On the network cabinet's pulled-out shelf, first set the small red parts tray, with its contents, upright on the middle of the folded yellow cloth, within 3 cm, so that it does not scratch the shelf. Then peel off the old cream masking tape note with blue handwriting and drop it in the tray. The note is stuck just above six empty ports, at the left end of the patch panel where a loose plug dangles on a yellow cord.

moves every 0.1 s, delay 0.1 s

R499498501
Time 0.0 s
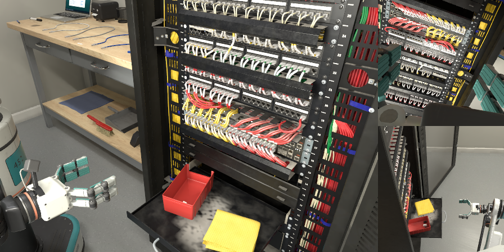C531 R449618394569507572428508569120e372522395

R501500502497499498500
R505503505492498496493
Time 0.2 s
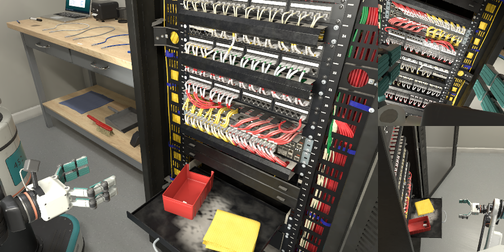C531 R449618394569507572428509569120e372522395

R511508508486497492500
R515511512480495489495
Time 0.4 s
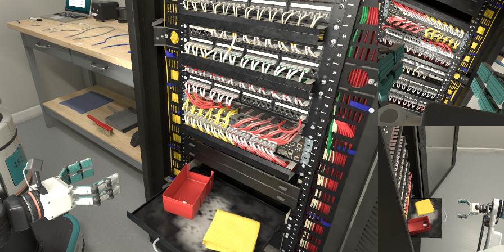C531 R451619395568510572427517566113e373522396

R517513514477493487500
R518512514476492486496
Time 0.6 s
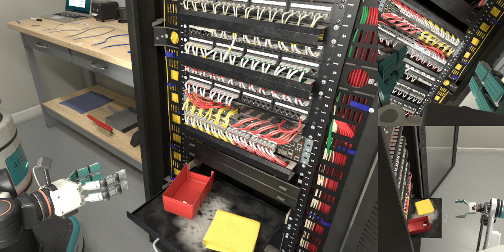C531 R455622398566515573427535559108e376522397

R518513513476491486500
R518513514476491486495
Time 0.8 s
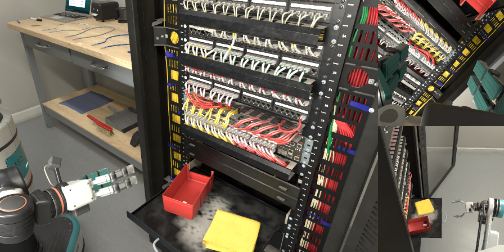C531 R459626401563521574428552546104e378522399

R518513513477490485500
R518512513477489485496
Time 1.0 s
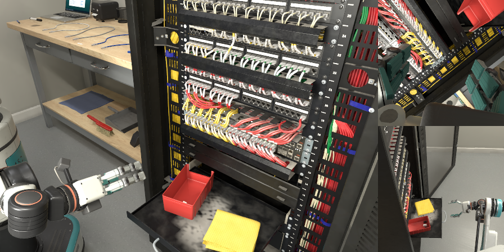C531 R463629404560528575432567530099e381522402

R517513513478488485500
R517512514478487485496
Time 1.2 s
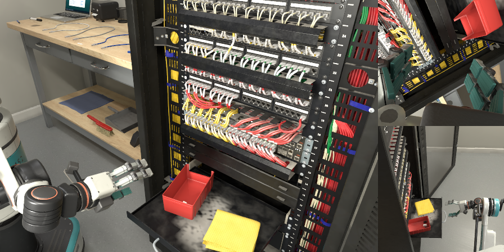C531 R468632407557534575439579511094e384523404

R517512513478486485500
R517512513479486486496
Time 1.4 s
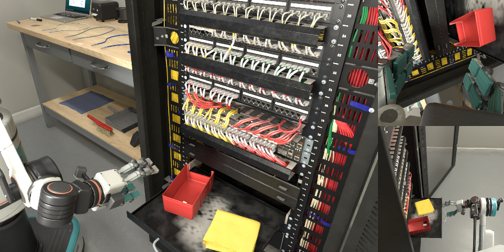C531 R472635410554539575449586492090e387523407

R517512513480486486500
R517512513480485485496
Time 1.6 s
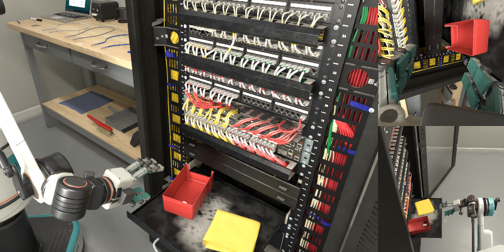C531 R476638413550545574460588473086e389524409

R517512512480484485500
R517512512481483485496
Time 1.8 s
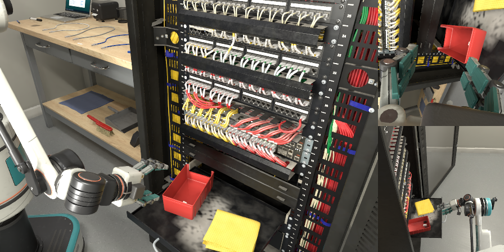C531 R480642415547551572475586456081e392524412

R516512513482482485500
R516512513482482485496
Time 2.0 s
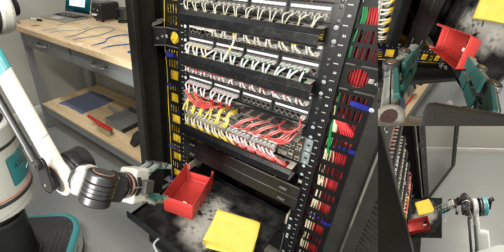C531 R484645418543556571492581442077e395526414

R516512512482482486500
R517511512482481486496
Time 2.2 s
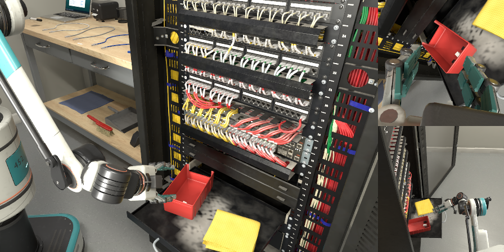C531 R487648421540560569510572431073e397527417

R517511512483481486500
R516511512484481486496
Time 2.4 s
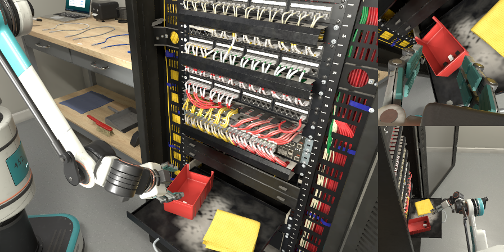C531 R491651423536565566528560425068e400528420

R516511512484480486500
R516511512484479487496
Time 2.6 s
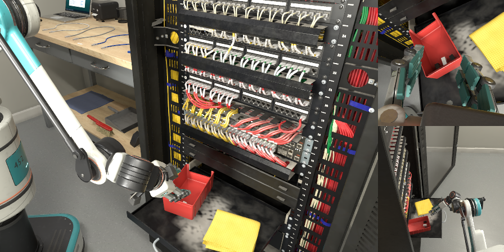C531 R495654426534569564546547424064e402530422

R516511512485478487500
R516511512485478487497
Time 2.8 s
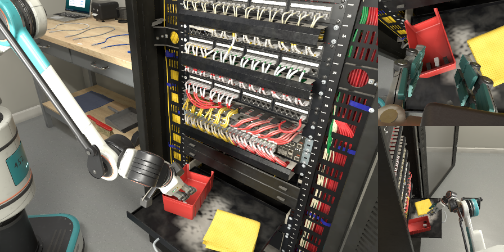C531 R499657428530574560562533429060e405531425

R515511511486479487500
R515510511487480488500
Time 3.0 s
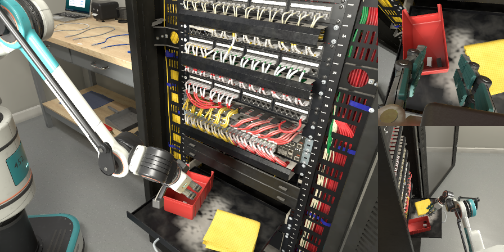C531 R503659431528577557576519438056e407533428

R512508509489483491500
R508505507492488494500
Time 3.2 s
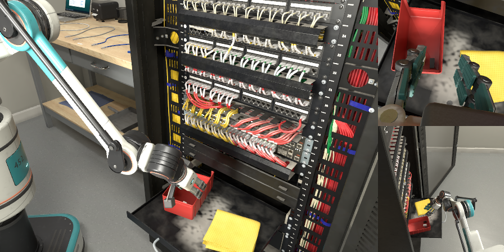C531 R506662433526580554586507449056e409535430

R503502503496494496500
R500499502498498498497
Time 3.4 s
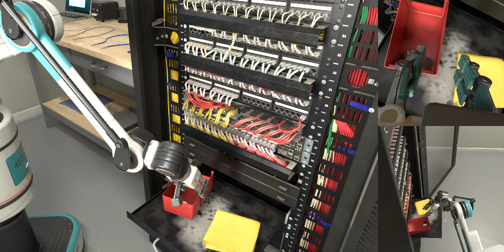C531 R507663434525582552590501456056e410536432

R499498501499500500497
hold
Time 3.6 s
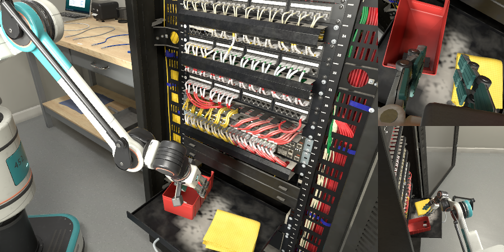C531 R507663434525582551590500457053e411536432

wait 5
R499497501
hold
